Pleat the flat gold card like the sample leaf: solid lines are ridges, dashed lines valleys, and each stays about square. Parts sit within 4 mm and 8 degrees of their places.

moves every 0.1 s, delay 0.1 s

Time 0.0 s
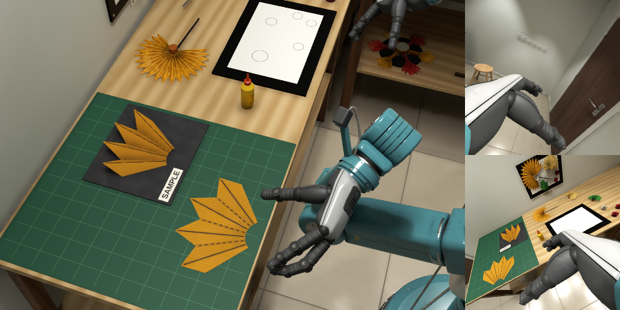C553 R574718493452557433447542574096t515488623i521606624m504606625e660727532 L514687357409540494492497600096t515512623i521394624m504394625e544739394

hold
B503501505
B511502519
B522505537
B531507552
B536509561
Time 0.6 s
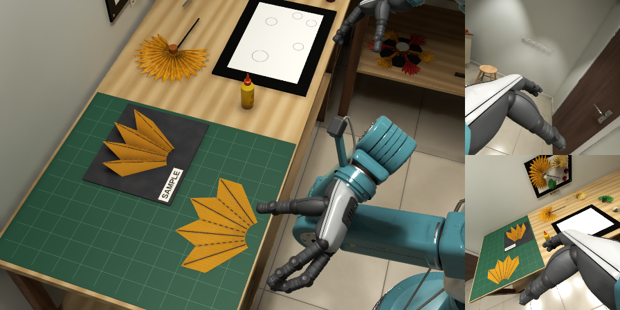C553 R558717487459557429440542568096t515488623i521606624m504606625e639727535 L511687345410540485483497598096t515512623i521394624m504394625e537739386

B537509563
B534509559
B528507550
B520505535
B509502516
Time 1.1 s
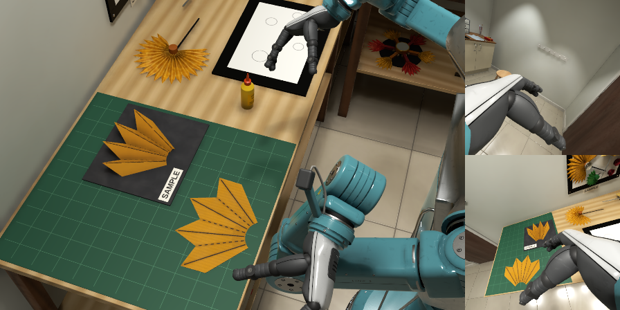C553 R525718469474557422428542555096t515488623i521606624m504606625e596727533 L508688322414540468463497593096t515512623i521394624m504394625e526739366

hold
hold
R501498500 L501498500e501498504 B501500501
R500493499e499496497 L500493499e505492514
R500484499e500489494 L501485499e509483522
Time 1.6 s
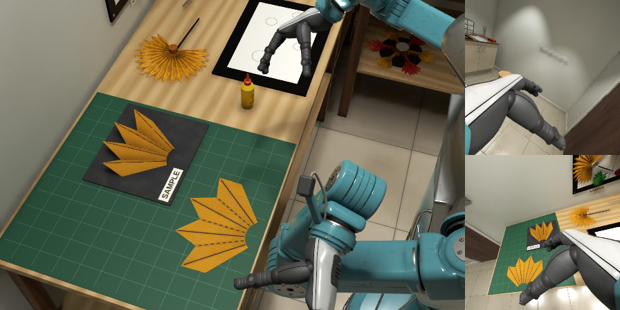C553 R524716469474557422427542555096t515488623i521606624m504606625e594727532 L508686321415540467462497593096t515512623i521394624m504394625e526737368

R502475500e500483493 L503476500500500501500e512476525
R502472500e499480492 L503472500e512471524
R500476500e501481493 L499476500e512474518
R499479500e502481494 L498478500e512477514
R500480500e503482494 L499479500e512478513
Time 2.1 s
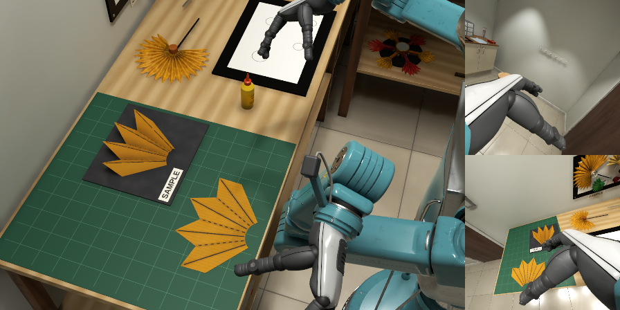C553 R525703469474557422427542554096t515488623i521606624m504606625e594717528 L509673321414540467463497593096t515512623i521394624m504394625e532724379

R499481500e502483494 L500481500e513479514
R498485500e503486494 L499485501e514482514
R498492500e503492494 L498492501500500499500e514488514
Re502499496 L498498501e509495511
hold
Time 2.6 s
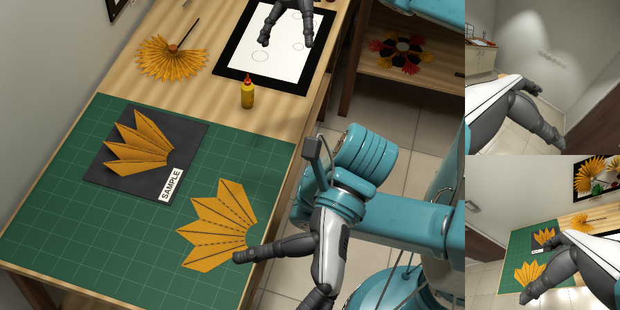C553 R524697469474557422427542554096t515488623i521606624m504606625e595711526 L508667321415540467463497593096t515512623i521394624m504394625e538716385

hold
hold
hold
hold
hold
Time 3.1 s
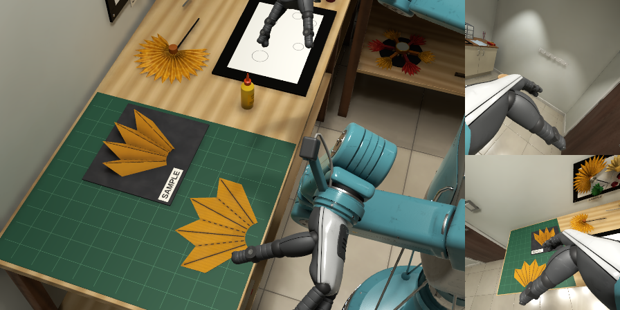C553 R524697469474557422427542555096t515488623i521606624m504606625e595711526 L508667321415540467463497593096t515512623i522394624m505394625e538716386

Li501500500m501500500
R500500500 Li502500500m502500500
Li502500500
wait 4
Rt501500500i500501500
Rt520512503i501507497m500504500
Rt550542495i502517492m500514497
Rt557571477i504531479m500534488
Rt532587458i504529478m500533485
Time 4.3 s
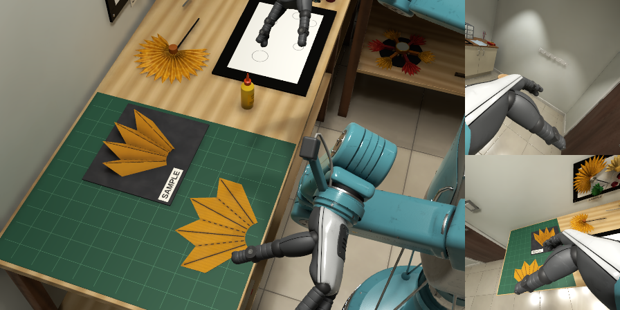C553 R524697469474557422427542555088t553513623i523617619m504617624e595711526 L508667321415540467462497593096t515512623i523394624m506394625e538716386

Rt493576456i503519484m500524485
Rt477546473
Rt483519490i501503496m500507493
Rt495501501i496489510m500494505
Rt496486510i491458525m500456519
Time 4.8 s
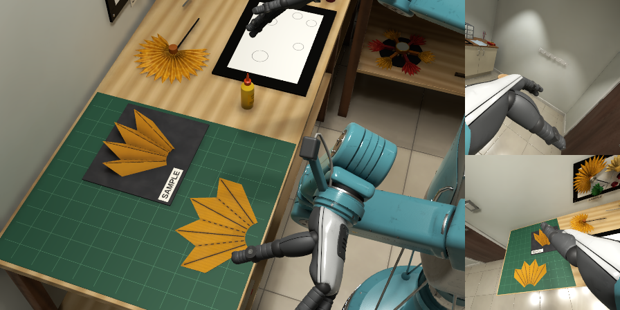C553 R524697469474557422427542555028t559601576i526639602m504649606e595711526 L508667321415540467463497593096t515512623i523394624m506394625e538716386

Rt488471513i492428525m501410502
Rt476460506i495430512m502410463
Rt468458494i500450499m502446454
Rt477471492i501477496m501485471
Rm501497491
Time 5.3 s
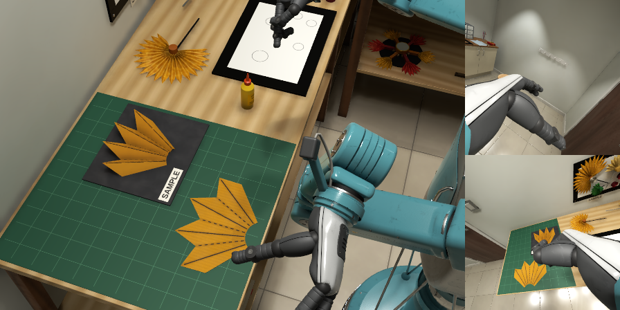C553 R524697469474557422427542555000t530554584i517555626m506544583e595711526 L508667321415540467463497593096t515512623i523394624m506394625e538716386

Rt495497498i501494498m500499494
R500501500t498498499 L500499499499499501500t500497501i500506501m500503500
R498504499502499501500m500500497 L501495499496497502500t500492501i500512501m500509500e497507489
R496507498503497503500t499499500i499501500 L502491498493495503500t500489501i501514501m500512500e495513477
R493512495505496504500 L503486497489493505500t500488500i501512500m500512500e493517466
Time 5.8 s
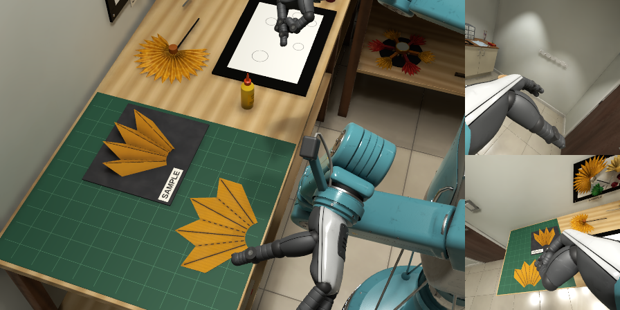C553 R524698468474558423426540554000t522544580i518546624m506543574e595712525 L508666321415537463460500592089t515506624i523404626m506400625e537719381

R492515495506495506500i500502501 L504483496486491507500t500489500i500511500m500512500e495518465
R491517494507495507500 L504482497485491507500t500488500i500511500m500512500e496517462
R491518494508494507500 L503481499485491507500t500487500i500511500m500512500e498514462
R491519493508494507500 L503481500484491507500t500488500i500512500m501512500e500512464
R490522492508493508500 L503481502483492508500t500490500i500512500m501512500e502512471
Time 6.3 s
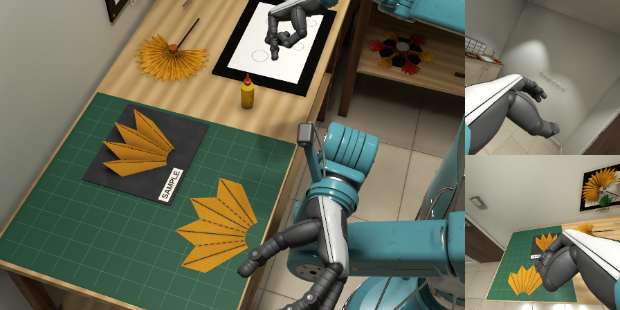C553 R519707466475564428418525551000t521544580i518548625m506543574e596717524 L510656318419516443445516582051t515487624i524423626m506420625e535727362

R488524492509493509500 L502481505483494508500t500490500i500512500m500512500
R487525492510493509500 L500481509483495507500t500491500i500506500m500511500
R487525492510492509500 L499481512482496506500t500490500i500504500m500505500
R487527492510492510500 L498483515481497506500t500496500m500504500
R487527492510492510500 L497484519481499506500t500496500
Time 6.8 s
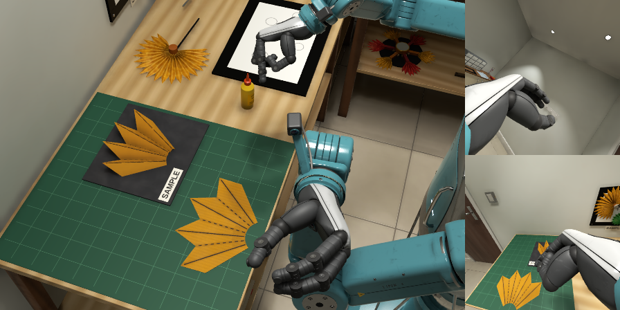C553 R513720462474572436409504541000t521544580i518548625m506543574e597724522 L511645322425486435434532568022t515473625i524436626m507435625e537731352

R488526492510493509500 L496485522481500506500t500497499i500503499m500503499
R489525492510493509500 L495487524481501505500t500492498i499505499m500505499
R489525492510493509500 L493489526481502504500t500499500i499500500m499500500e505504479
R489525492509493508500 L492491529481503503500i500498500m500498500e505502479
R489523492508493508500 L491493531481504502500
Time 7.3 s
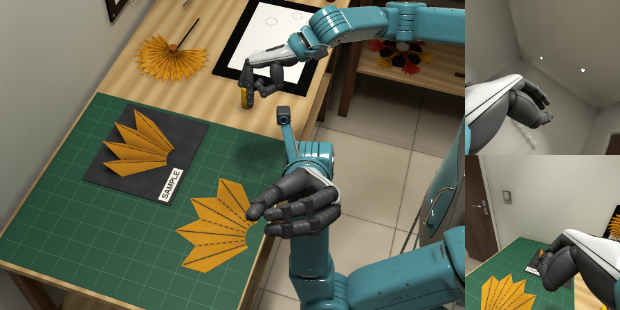C553 R507733458469578445406482528000t521544580i518548625m506543574e598730519 L508637335427459445432547555014t515468624i523439625m506438625e540734342

R490523493508494508500 L491497533481505502500m500499500
R490522494508494508500 L490500534481506501500
R491522494508494507500 L489502534481507500500
R491521494508494507500 L488504535481508499500
R491520494507495507500 L487508537482508498500
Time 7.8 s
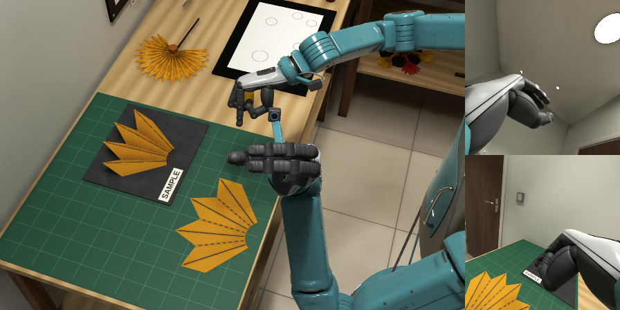C553 R501745455465581453407467513000t521544580i518548625m506543574e599734516 L503636353424443469436563543017t515469624i524437625m506437625e543735334

R491520494506495506500 L487511537482508498500
R492520494506495506500 L487514537483509497500e504498484
R493518495506495506500 L488517537483509496500
R493518495506495506500 L488520537483509495500
R493518495506496505500 L488523536483510494500
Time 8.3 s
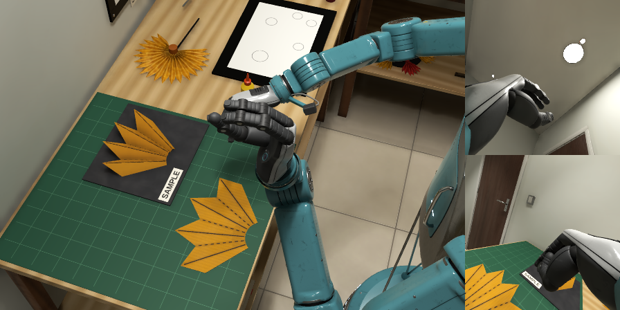C553 R497755452460582459410455500000t521544580i518548625m506543574e598737512 L496643374418442499445578530017t515469624i524437625m506437625e545735328

R493517496506496505500 L488526535484510493500
R494516496505496505500 L489528534485510492500
R494516496505496505500 L490531534485510492500
R495516496505497504500 L490534533485510491500
R495515496505497504500 L491536531485509490500
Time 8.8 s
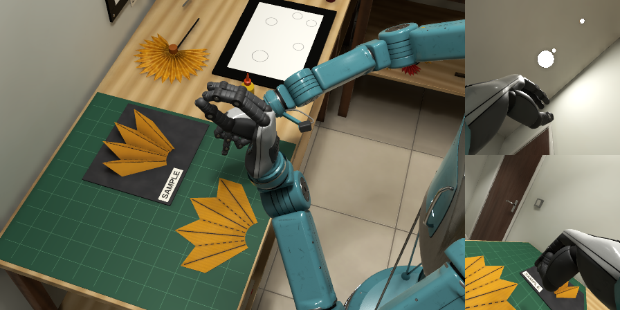C553 R493764450455582464415448488000t521544580i518548625m506543574e597739509 L490658393414457528460591515017t515469624i524437625m506437625e547735324

R495514496504497504500 L492538529486509490500e503498491
R495514497504497504500 L493540528486509489500
R495514497504497503500 L494542526486509488500
R496513497504497503500 L496544524487509488500
R496512497503497503500 L497545522487509488500
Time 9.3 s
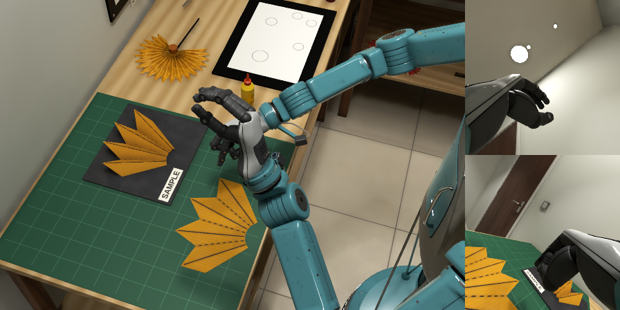C553 R491772448452581468420444480000t521544580i518548625m506543574e595740505 L486679409415484550480598496017t515469624i524437625m506437625e549735320

R496512497503497503500 L499547520487508487500
R496511498503498503500 L500548518488507486500
R497511498503498503500 L502549516488507485500
R497512498503498503500 L503550515488507485500
R497511498502498502500 L504551512488506485500
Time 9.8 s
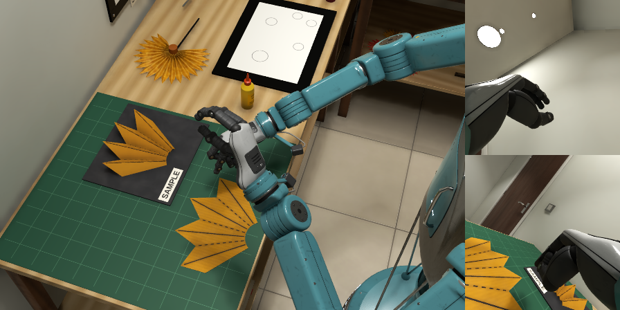C553 R489778447449580470424441473000t521544580i518548625m506543574e594741502 L487706419423517561502597476017t515469624i524437625m506437625e551735317

R498510498502498502500 L505551510488505485500
R498509499502499502500 L507551507488505485500e495486492
R498510498502499502500 L509551506489505485500
R498509498502499501500 L510551503489504484500
R498509499502499501500 L512552501488503484500
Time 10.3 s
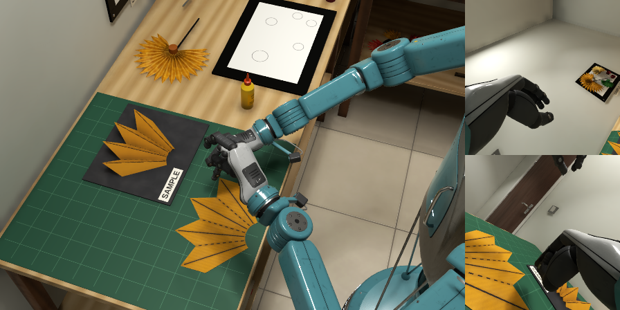C553 R487783446446579471427439469000t521544580i518548625m506543574e593742499 L491734423437548561524587456017t515469624i524437625m506437625e549730314

R498508499501499501500 L514551498488503484500
R499509499501499501500 L514551497489502484500
R499508499501499501500 L513552497490502486500
R499508499501499501500 L512553497491502487500
R499507499501499501500 L510553498493502489500
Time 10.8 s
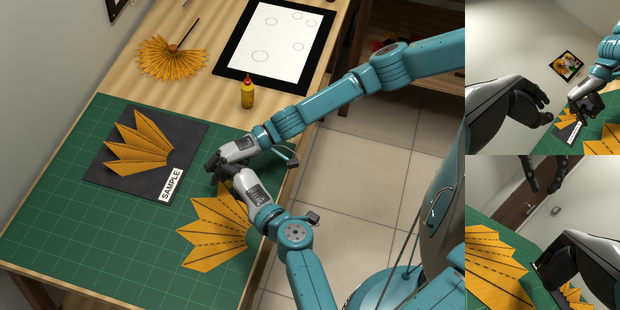C553 R487787445445579472429439466000t521544580i518548625m506543574e591743496 L498762422456574551542567440017t515469624i524437625m506437625e548728314

R499507500 L507551499494501492500
R499506500 L505545499496500495500
R500505500 L503536499498500497500e511521508
R500504499 L502525500
L501516500
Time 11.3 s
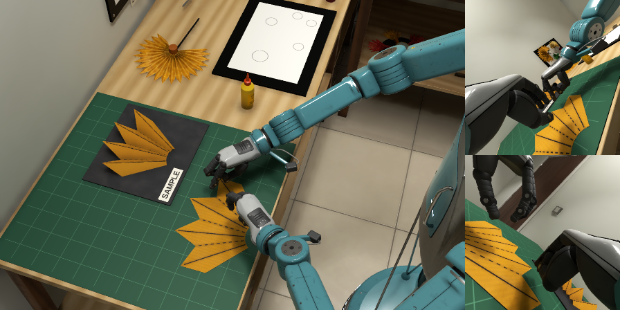C553 R486790445445579472429439465000t521544580i518548625m506543574e591743494 L502785421466582546549558434017t515469624i524437625m506437625e552737318

L500508500
hold
hold
R500502501 L500501500
R501510501 L501508500
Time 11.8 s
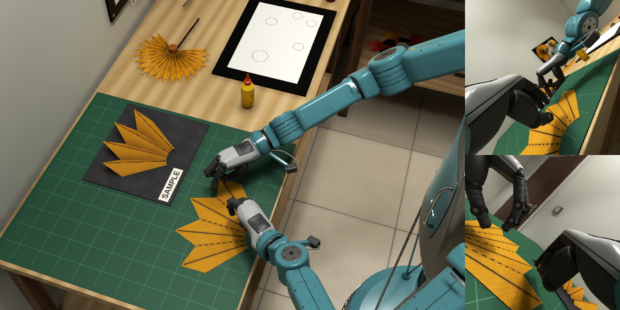C553 R486791445445579472429439465000t521544580i518548625m506543574e591744494 L502788421465582546549558434017t515469624i524437625m506437625e553738319

R502517500 L502516500
R502518500 L502516500
R501514500 L501511500
R501510499 L500507500
R501507499 L500505500
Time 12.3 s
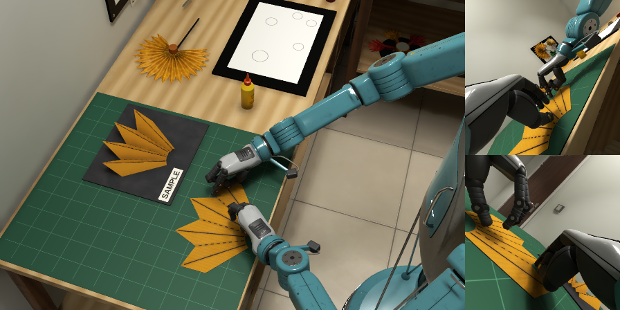C553 R487798445445579472429438465000t521544580i518548625m506543574e590745490 L503794421465582546549558434017t515469624i524437625m506437625e556743321

R501505500 L500503500
R502506500i499500500 L500503500
R508505503501499499500
R517505507501497499500i500498499
R527504512501495499500 Lt500503500
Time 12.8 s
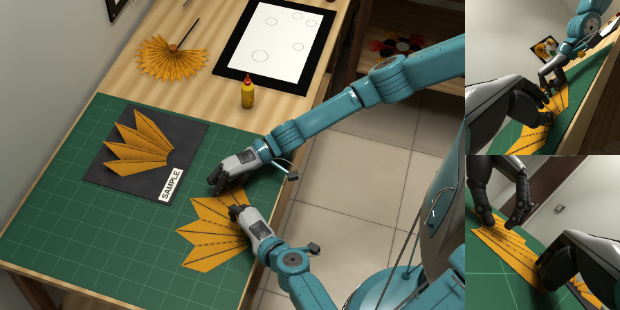C553 R489799446445579472430438464000t521544580i516552626m506543574e593746493 L503795421465582546549558435016t515467624i524437625m506437625e557744321

R536504514500493499500i500496499 Lt499504501
R541504510500493498500i500495499
R542503504501493498500i501493498 Lt499504501
R542503497501492498500 Lt499504501
R542503492501492498500i501492498 Lt499505501
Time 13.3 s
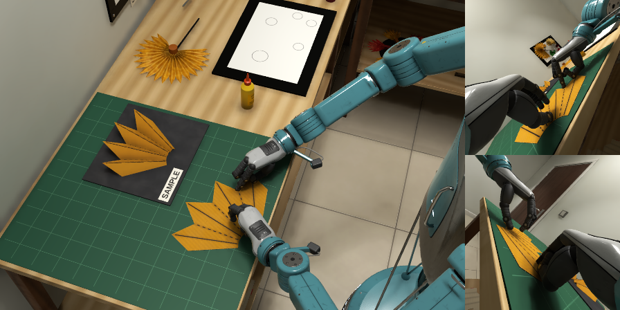C553 R507799450449580467434440456000t521544580i516554626m506543574e606746508 L503795421465582546549558434016t515468624i524437625m506437625e557744321

R541504485501492498500i501491497
R538504480501492498500i502490497 Lt500505501
R535503475501492498500i501491497
R531503471501492498500i501492497 Lt500506501
R526503466501492498500
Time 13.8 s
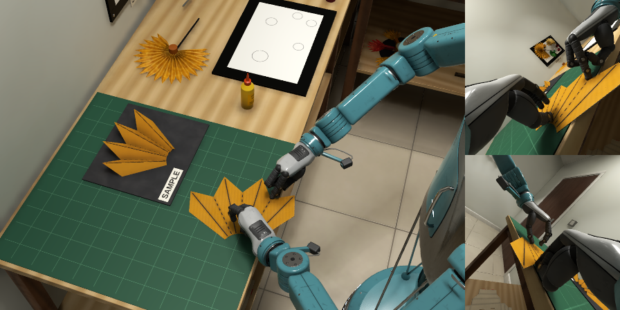C553 R526798441455581462439441447000t521544580i517548624m506543574e614747513 L503795422465582546549558434016t516468624i524437625m506437625e557744321

R521503465501493498500
R515504469501494499500
R509503476 Lt498507502
R505503486500498499500i500497499 Lt498508502
Ri500498499
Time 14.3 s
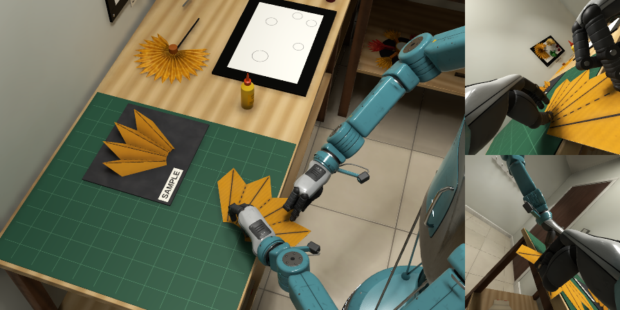C553 R534798426460582458444442441000t521544580i518544623m506543574e613749509 L503795422465581547549558435015t516467624i524437625m506437625e557744321

Ri500499499 Lt497509502
Ri500497499
Ri500498499
R501498500 L501498498t498501500
R502489500500501499500 L505490496501498501500t498503500i500501500m500501500
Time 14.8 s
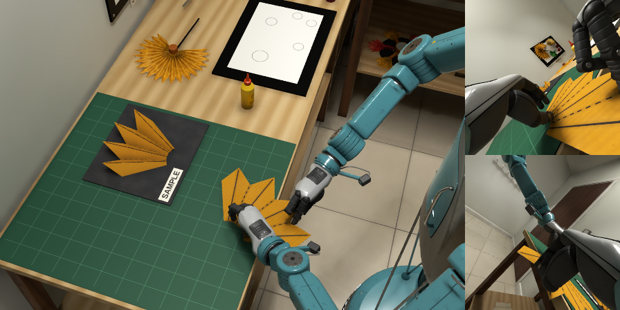C553 R534798426461582458444442441000t521543580i518544623m506543574e612749510 L503794422466582546549558435017t515469625i524437625m506437625e556743321

R501482500498502498500i500499500 L514483494504496505500
R499479500496503497500i500501501 L527483491507492509500t500499500
R497482501496503496500 L534488489509490511500
R496487500496503496500i500502501 L535493487510489511500
R496492499495504496500 L535498487510489512500
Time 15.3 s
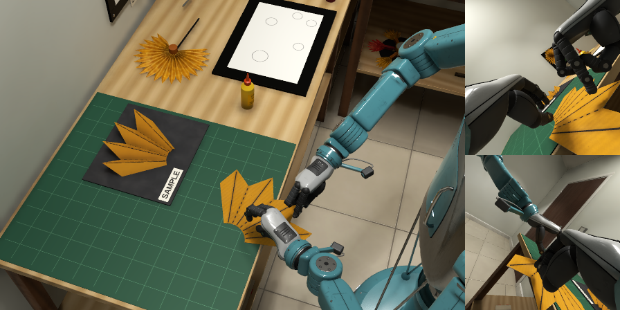C553 R533789426463582455438443446000t521543580i518545623m506543574e613747512 L515787417448570549548571449016t515469625i524438625m506438625e572750314

R496494499495504496500i499502501 L536501488510489512500
R495496499495504496500i499502501 L537503488510489512500
R493496500494505495500 L537504488510489512500
R491498499492506494500 L537505488510489512500
R489499499490507492500 L537507488510489511500
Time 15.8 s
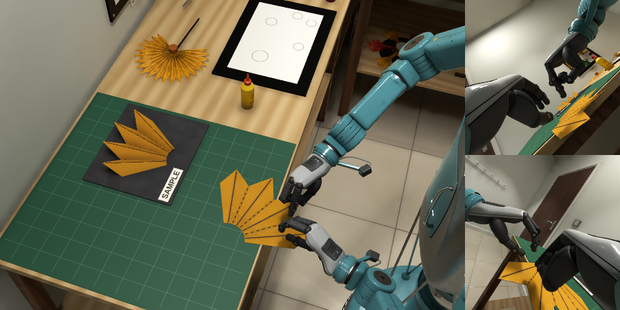C553 R530787425466579450429443458000t521544580i517547624m506543574e613749510 L533788410426548547539588471016t515469625i524438625m506438625e590756315

R488501498489508491500 L533507489508491510500
R486501499488509490500 L527507490506493507500
R486502498488510490500 L520507492504495505500
R486503498488510490500 L514508494
R486504498488510490500 L508509496
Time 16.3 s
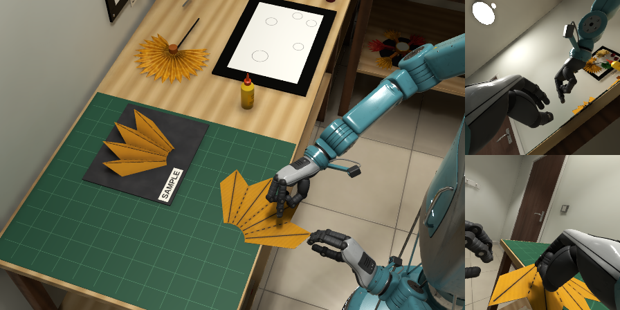C553 R524787424471573438415451482000t521544580i517548624m506543574e613753503 L546791405416534543530594485016t515469625i524438625m506438625e599760319

R486505498488509490500 L504509498
R486505498488509490500 L502510499
R486505498488510490500 L500511500
R487506498488510490500 L498511501
R487507498488510490500e497506484 L496512502
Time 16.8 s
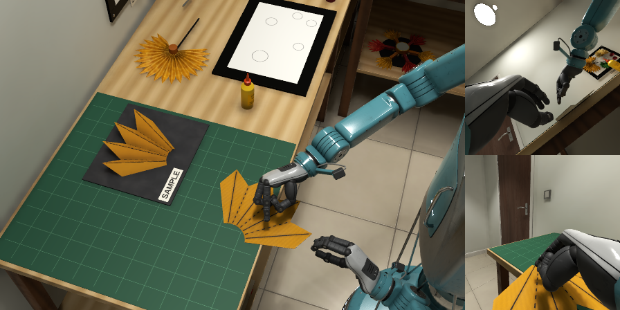C553 R517789422472564428406467507000t521544580i517548624m506543574e612757494 L547796405416534543530594484016t515469625i524438625m506438625e600761322

R488507498490508491500e496504486 L495511503
R490505499492506493500 L496509502
R494503499495504495500 L497505502
L499503501
R499500500499501500500
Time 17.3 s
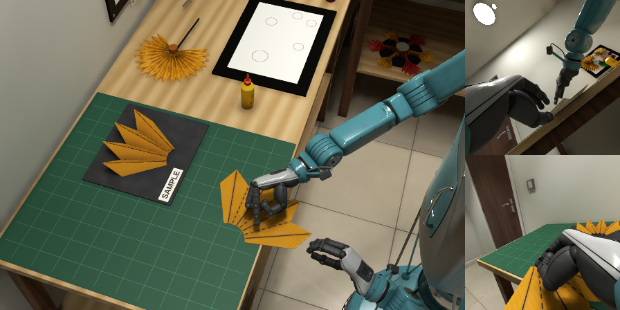C553 R512792421472558423404479519000t521544580i517548624m506543574e611759490 L545800406416534543530594484016t515469625i524438625m506438625e599762325

hold
hold
L491500506500498500500
L481500512500496500500e492505515
L478499513
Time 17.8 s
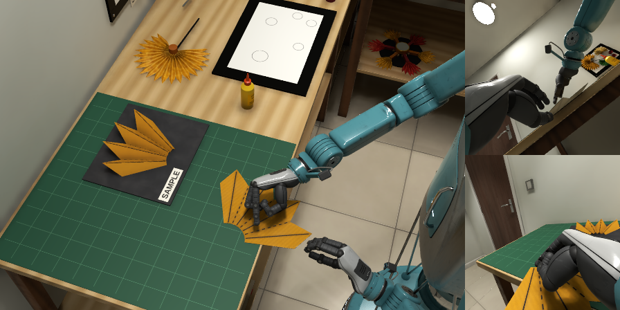C553 R512792421471557423404479520000t521544580i517548624m506543574e611759489 L541800408415534540531594485016t515469625i524438625m506438625e598763328

L482499509
L488500506
L493500503
L497500501
L499500500
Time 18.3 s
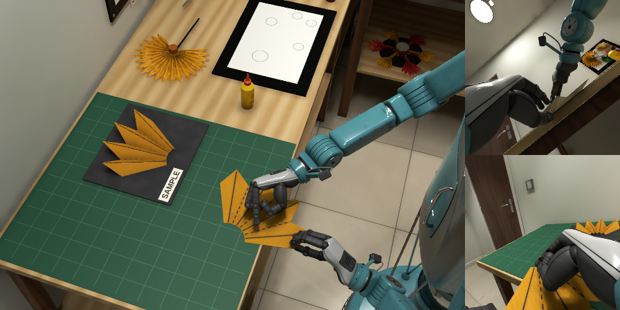C553 R512792422471557423404479520000t521544580i517548624m506543574e611759489 L536800411415534540531594485016t515469625i524438625m506438625e595764331

Lt500496499i500502500m500502500
Lt500494499i500504500m500504500
Lt500495500i500504500m500504500
Lt500497500i500504500m500504500
Lt500497500i500504500m500504500
Lt500496500i500504500m500504500
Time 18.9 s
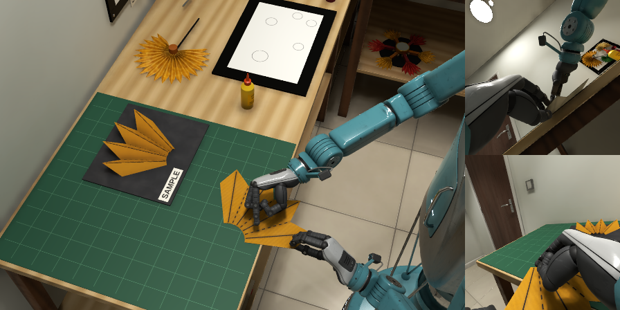C553 R512792422471557423404479520000t521544580i517548624m506543574e611759489 L536800411415534540531594485005t515463624i524443625m506443625e595764331

Li500505500m500504500
Lt500496500i500505500m500504500
Lt501496499i499502499m500501499
Lt502486495i498505497m500505497
Lt503477489i497509495m499509494
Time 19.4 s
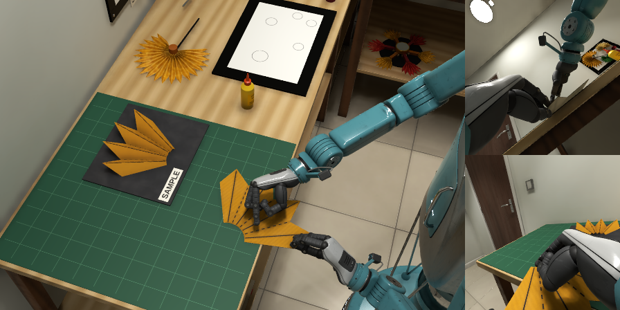C553 R512792422471557423404479520000t521544580i517548624m506543574e611759489 L536800411415534540531594485000t515460625i524446626m506446625e595764331

Lt503476489i497512495m499511494
Lm499512494
hold
hold
R500501500 L495500496500504500500m499511494
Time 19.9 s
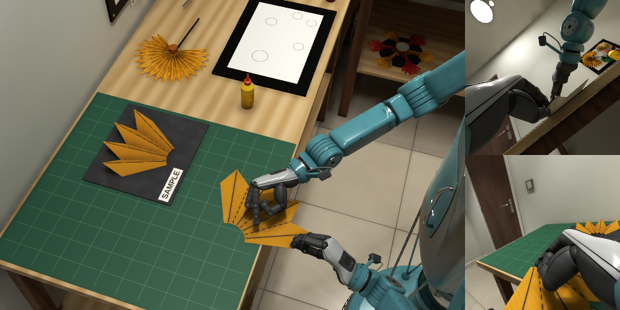C553 R512792422471557423404479520000t521544580i517548624m506543574e611759489 L536800411415534540531594485000t515458624i523447625m506446625e595764331

R500503500 L491500491500508500500
R500504500 L486500486500512500500
R499504500 L484501485500513499500
R499504500 L481500486500514499500
R500504500 L480500486500515500500
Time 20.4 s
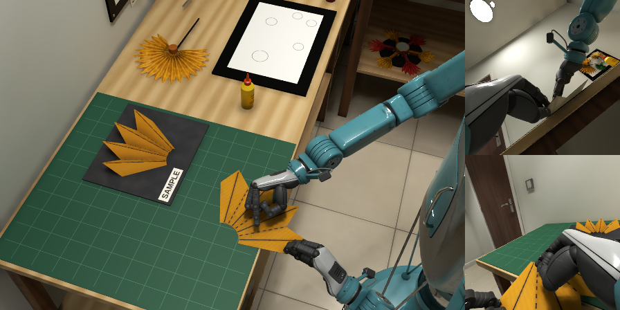C553 R512793422471557423404479520000t521544580i517548624m506543574e611759489 L530800406423534554528594481000t515458624i522447625m505447624e586759322

R500504500 L479501485500515500500
R500504500 L478501486500514500500
R500503500 L479500488499513499500
R500503500 L481500489499511499500
R500504499 L486500492500508499500
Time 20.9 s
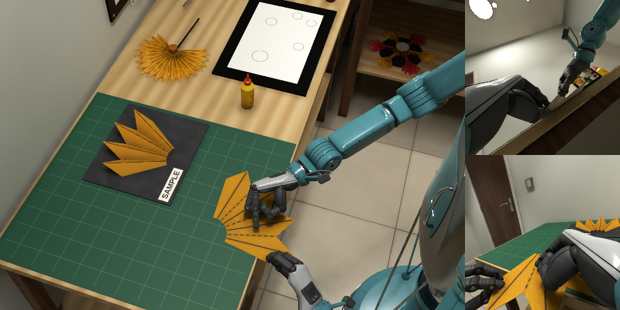C553 R512795422471557423404479520000t521544580i517548624m506543574e610759489 L520800400439534571522594474000t515458624i522447625m505447624e573753318

R500504500 L490500495500506500500
L494500498
hold
hold
hold
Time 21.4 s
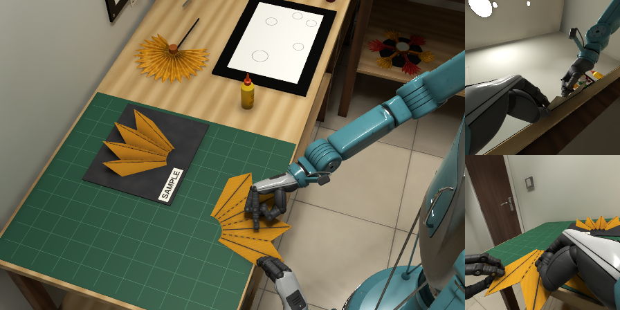C553 R512796422471557423404479520000t521544580i517548624m506543574e610759489 L516800398444534575520594473000t515459624i522447625m505447624e571752318

hold
Lt502477489
L501501500
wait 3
R499504499
R498508498
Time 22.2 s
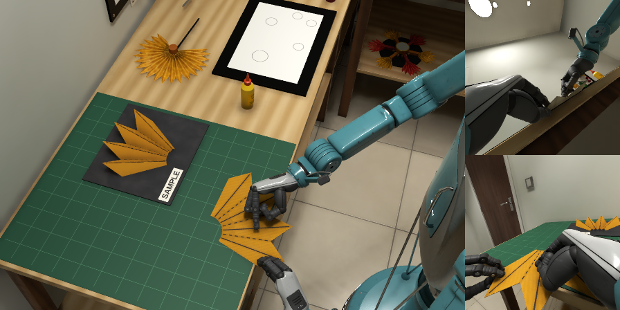C553 R512797421471557423404479520000t521544580i517548624m506543574e610759488 L517800398444534575520594473000t514458624i522447625m505447624e571752318

R498508498
R500506499 L500500500501500499500
R501505500i500499500 L500499500505500496500
R501505500501500499500 L499498500508500492500
Ri500501500 L499495501508499490500
